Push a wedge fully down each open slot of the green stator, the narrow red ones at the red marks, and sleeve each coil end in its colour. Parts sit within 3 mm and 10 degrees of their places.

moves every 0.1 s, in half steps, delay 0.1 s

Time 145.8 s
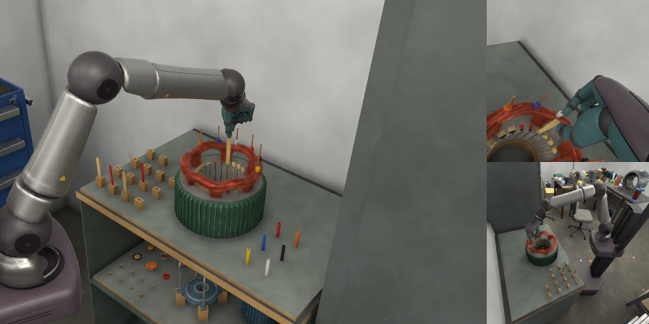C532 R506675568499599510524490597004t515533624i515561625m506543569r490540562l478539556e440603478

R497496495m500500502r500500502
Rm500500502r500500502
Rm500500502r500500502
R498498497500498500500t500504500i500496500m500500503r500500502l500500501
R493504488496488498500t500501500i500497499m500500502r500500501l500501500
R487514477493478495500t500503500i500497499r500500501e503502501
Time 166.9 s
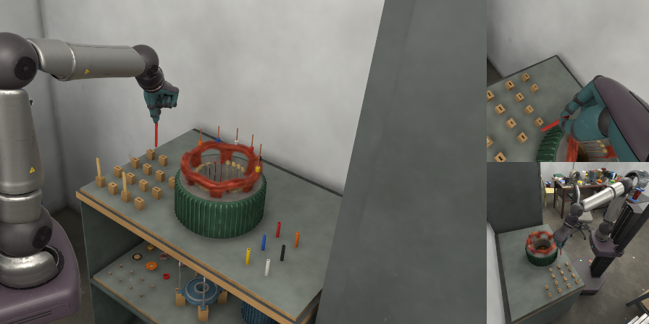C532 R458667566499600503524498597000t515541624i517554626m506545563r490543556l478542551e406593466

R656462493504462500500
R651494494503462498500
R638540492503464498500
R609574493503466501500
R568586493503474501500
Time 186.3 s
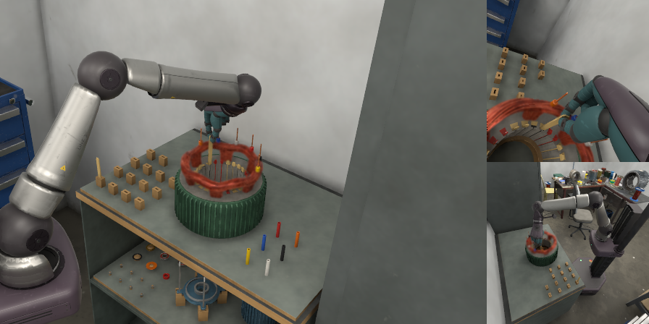C532 R493682567494600506454492588000t516541624i517554625m507545562r490543556l478542551e438612500

hold
hold
R500504496
R500508496t502507498i501493497
R500504496t500502499i500498499
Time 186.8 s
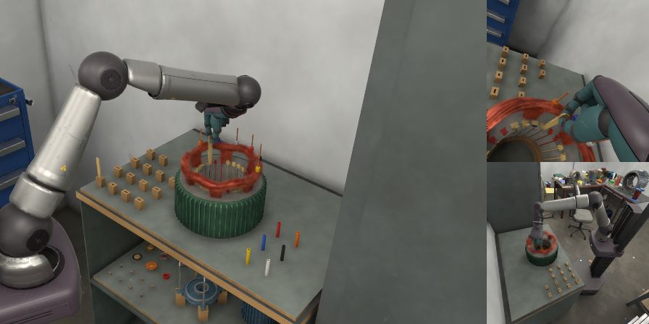C532 R493683567494600506454492588000t516541624i517554625m507545562r490543556l478542551e438612500

R499498498t500499500i500501500
R499492498t500497500i500503500
R499488498i500503500
R498470497
R500452496500498500500t500498500m500500502r500499502l500499501
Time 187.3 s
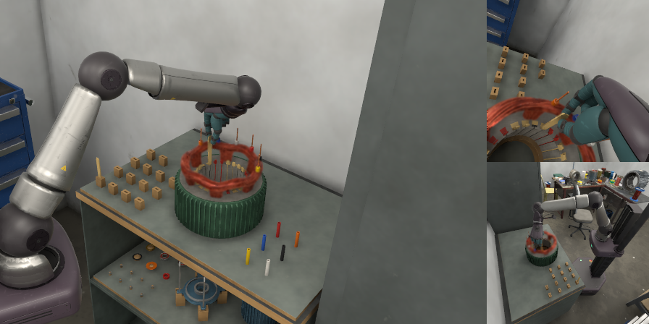C532 R493682567494600506454492588000t516538624i517557625m507545562r490543556l478542551e438611500

R505446488500488500500t499497500i499501500m500499505r500498504l500499503
R509454483500480500500i499502501m500497506r500499503l501498506
R507472484500482500500m500500505r500499506
R504486491t500499500m500500503l500499502
Rm500500502r500500504l500500502
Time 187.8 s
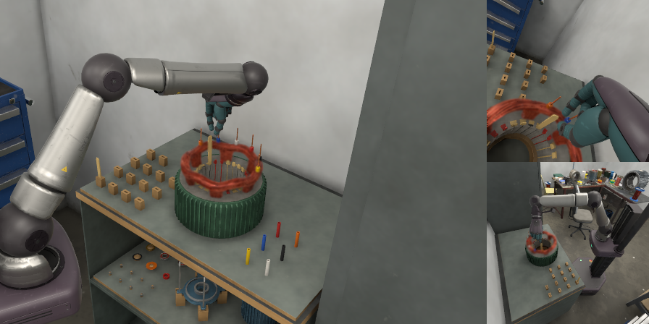C532 R495674565494600505445492583002t515535624i516560626m507544569r490541562l478539556e440612499

Rt500499501m499500502r500500502
Rm499500502r500500502
R499500494500498500500t500503501i500496500m500500504r500499502l501500503
R500506484500488496500t500501499i500497499m500500503l501500502
R501514474498478492500t500502499m500500503
R502530471497466488500t500502500i500499500
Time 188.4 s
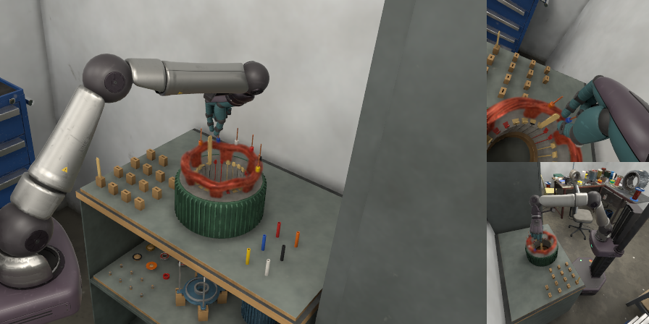C532 R495675563496600505440494580000t515536624i516556625m506544574r490540566l479539559e440612499

R500544477496460486500i500499500
R498550485498466489500
R498546492499478494500e507516519
R497538495
R499532498i500501501
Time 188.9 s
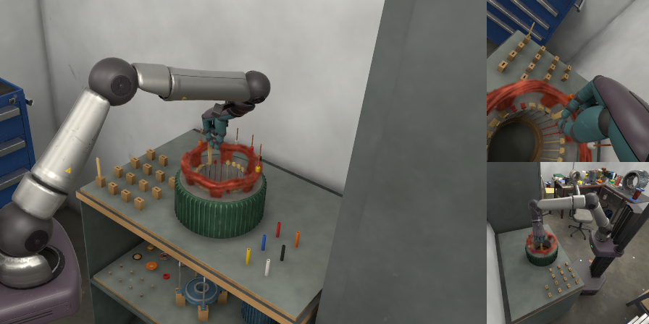C532 R495685561502600503424499565000t515538625i516555625m506543575r490540566l479539559e442615502

R501530497
R502532496
R503542498
R503550498
R502560499
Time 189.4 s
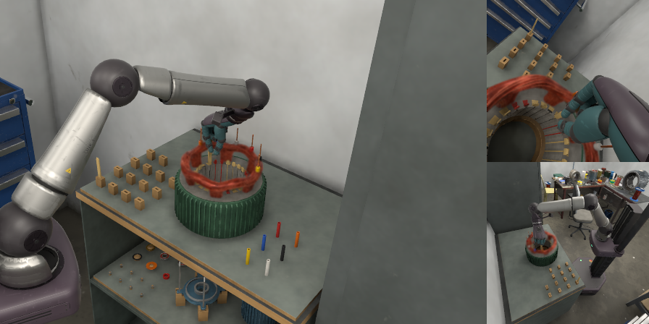C532 R495689561502600505424498565000t515537625i516557626m506543573r490540566l479539559e443616502

R502566499
R501572497
R500578496m500501502
R500578496m500501503
R500576496
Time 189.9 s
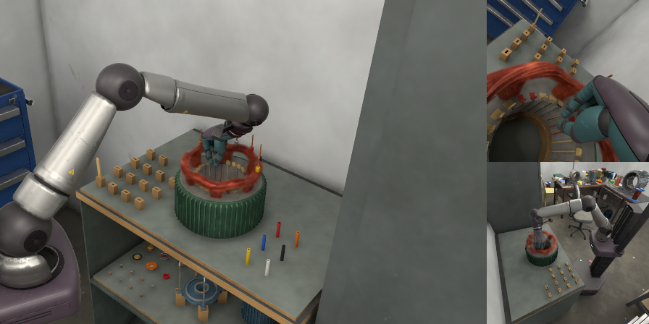C532 R495701561501600505424498565000t515537625i516557626m506544573r490540566l479539559e446620504

R501566495e508522521
R499554494
R499540494m499499502
hold
hold
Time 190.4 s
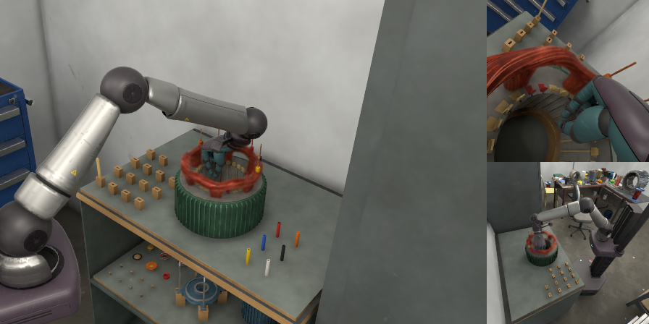C532 R495707561501600506424497565000t515537625i516556626m506544574r490540566l479539559e447622506

hold
R500510496
R500492496i499502500m500499502
R500462493495504499500
R499428491496512498500i500501500
R489386493497530499500i500499500m500500499
R471364498498546501500e427430461
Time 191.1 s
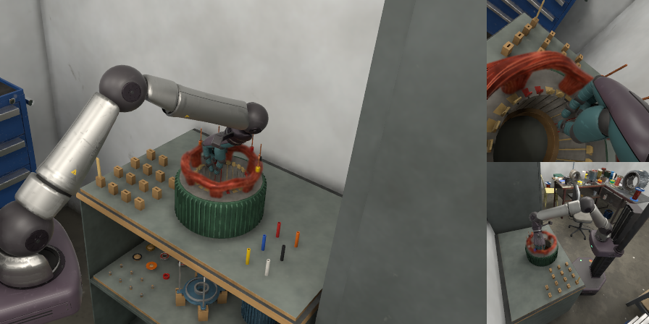C532 R496700561502600503427499568000t515537625i516557626m506543576r490540566l479539559e443617503

R438364508498558501500
R402382515500562500500m500501499
R369422520500564500500
R360458521501562502500
R396486516501542502500
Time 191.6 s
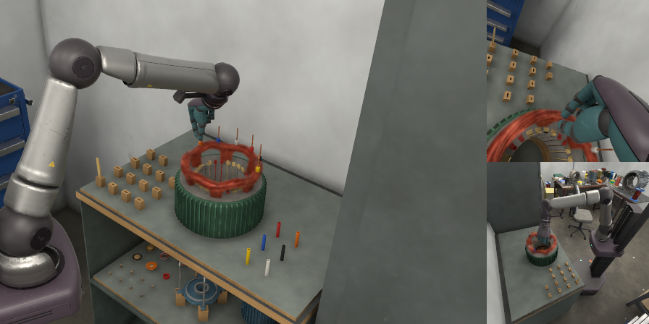C532 R481676563503600501459500591000t515537625i516556626m506544574r490540566l479539559e423602492

R448496507501522502500e476482454
R488500500e511494471
Re523496475
Re523498480
Re523498480
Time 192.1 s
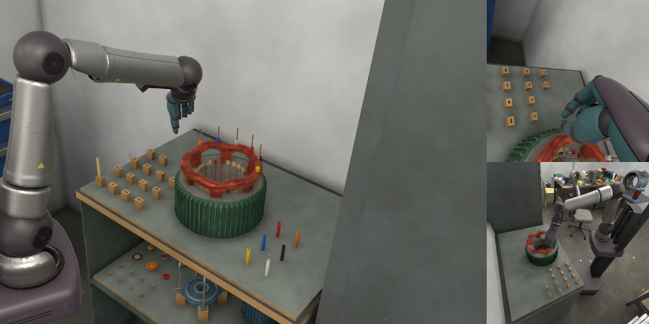C532 R468675565502600501478499597000t515537625i516556626m506544574r490540566l479539559e415596481

R469506502500510500500t500495500i499505500
R419518512500532500500
R375532519498548501500
R361540520500554500500i500502500
R374546517500552500500
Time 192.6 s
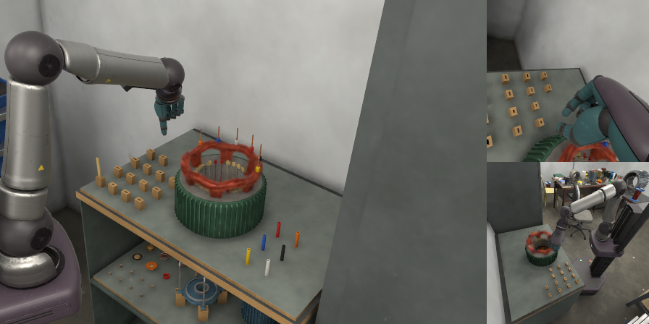C532 R453678568501600500497500600004t515533625i515560626m506544575r490540566l479539559e409594472

R392546516501548502500
R402546515501544502500
R410546515501540502500
R411548514501540502500
R414550515501540502500
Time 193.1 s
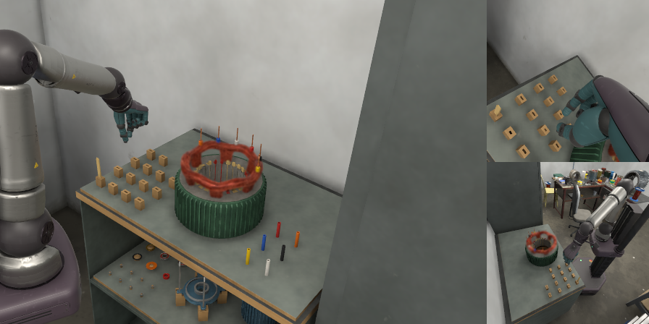C532 R430689572501600499530500595004t515533625i516560626m506544575r490540566l479539559e402593472

R416554514501540502500
R422554513502538499500
R432554509502536499500
R450542506502528499500
hold
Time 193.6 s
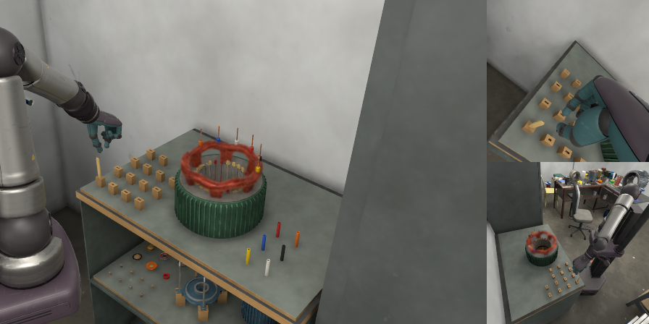C532 R414700575500600500554500584004t515533625i516560626m506544575r490540566l479539559e394595479

hold
R499500498
hold
hold
R501514497499502503500
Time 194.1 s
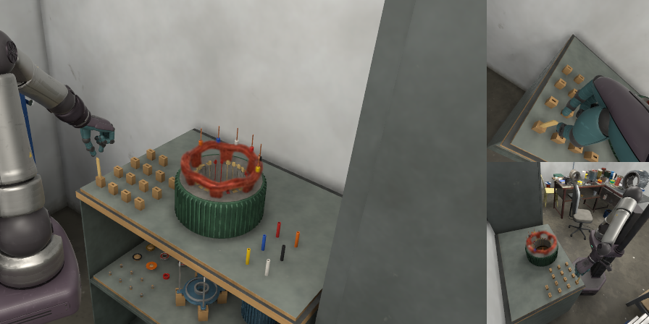C532 R411703575500600500560500580004t515533625i516560626m506544575r490540566l479539559e390596482

R502530496
R502538496
R499536498t500506500i500494500
R499526498
R499518498t500507500i501494500
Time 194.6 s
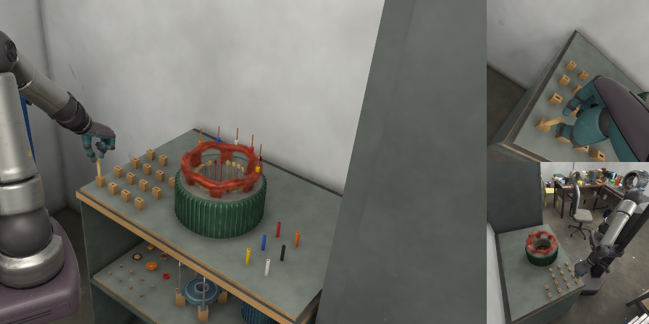C532 R411709575499600500560501580003t515534625i516560626m506544575r490540566l479539559e388598486

Rt500506499i501494499
R501504497t500503499i500496499
Rt501506497i501493497m500500498r500500499l500500499
R501500497t501510496i502489496m500500497r500500497l500500497
Rt501512496i502489496m500500497l501500497
